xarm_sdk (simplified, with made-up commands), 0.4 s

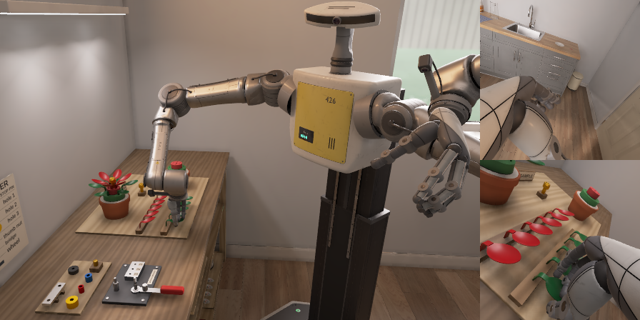R 436 -391 57, 2 1 -100, -52 -86 -2, 22, tips 14 25 134, 25 78 136, 6 48 125, -11 70 131. L 457 452 547, 68 -37 -63, -37 -92 13, 104, tips 9 10 133, 25 -112 135, 6 -113 135, -11 -113 131. Base. Camera 986 729 785, -56 -74 -37, -80 60 2
right.set_servo_cartesian([435.5, -390.9, 57.5, -178.9, -0.4, -31.2])
right.set_gripper_position(178)
right.move_thumb(14.4, 25.1, 134.0)
right.move_index(24.6, 77.9, 135.8)
right.move_middle(5.8, 48.3, 125.5)
right.move_ring(-11.3, 70.0, 131.3)
left.set_servo_cartesian([457.2, 451.7, 546.9, 168.2, -49.7, -13.1])
left.set_gripper_position(850)
left.move_thumb(8.8, 9.9, 133.1)
left.move_index(24.9, -112.5, 134.8)
left.move_middle(6.5, -112.5, 135.3)
left.move_ring(-11.4, -113.3, 131.3)
base.move(0.0, 0.0, 0.0)

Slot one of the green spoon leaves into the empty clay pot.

right.set_servo_cartesian([435.2, -391.1, 57.2, -178.8, -0.5, -31.1])
right.set_gripper_position(155)
right.move_thumb(14.4, 27.4, 135.3)
right.move_index(25.6, 75.9, 135.8)
right.move_middle(6.1, 48.1, 125.2)
right.move_ring(-11.3, 68.0, 131.3)
left.set_servo_cartesian([456.6, 451.6, 547.1, 168.3, -49.8, -13.2])
base.move(-0.1, 0.1, 0.0)
